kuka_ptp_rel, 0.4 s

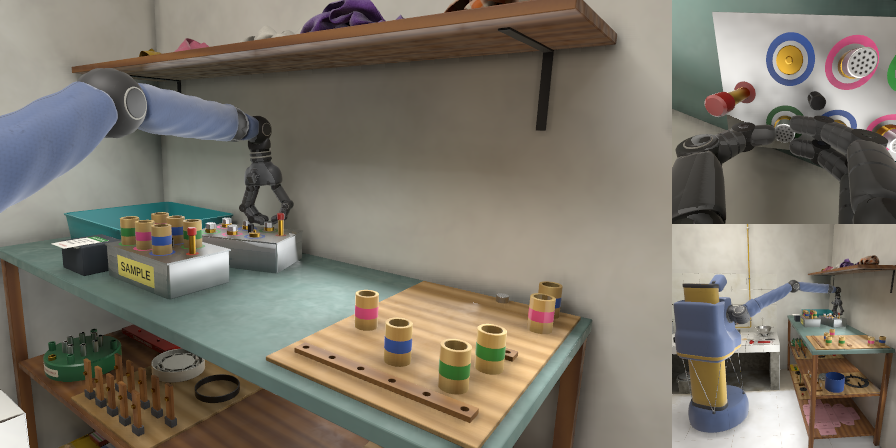R joints -51 141 -28 38 -19 77 73, 749 -1033 108, -2 -11 -99, 76 65 -9, 15, tips 0 -21 159, 15 16 159, -15 18 160. Torso joints 390. Base. Camera -522 -526 372, 85 -49 -19, -50 -87 2

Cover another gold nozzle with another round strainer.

PTP_REL {A1 0.07, A2 0.01, A3 -0.10, A4 -0.09, A5 0.00, A6 0.15, A7 -0.05}
GRIP(17.0)
SET_thumb({thumb_x 0.0, thumb_y -3.9, thumb_z 1.0})
SET_index({index_x 0.0, index_y 2.3, index_z 0.2})
SET_middle({middle_x 0.0, middle_y 3.4, middle_z 0.9})
